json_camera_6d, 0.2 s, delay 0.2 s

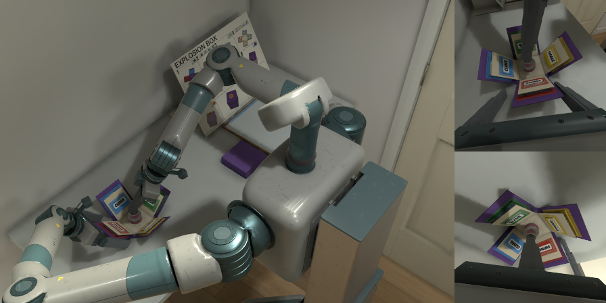R -296 178 1718, -47 64 61, 9 72 -68, 0. L -358 246 1703, 43 22 87, 72 50 -48, 128. Base. Camera 1431, 0 -68 -73
{"right": {"position": [-0.296, 0.178, 1.718], "rotation": [0.880, 0.263, 0.396, 0.091, 0.725, -0.683], "gripper": 0.000}, "left": {"position": [-0.358, 0.246, 1.703], "rotation": [0.546, -0.836, -0.060, 0.716, 0.503, -0.484], "gripper": 0.128}, "base": [0.000, 0.000, 0.000]}

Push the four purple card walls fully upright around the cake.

{"right": {"position": [-0.295, 0.181, 1.722], "rotation": [0.882, 0.261, 0.391, 0.089, 0.724, -0.684], "gripper": 0.000}, "left": {"position": [-0.346, 0.237, 1.718], "rotation": [0.557, -0.827, -0.075, 0.699, 0.516, -0.496], "gripper": 0.128}, "base": [0.000, 0.000, 0.000]}
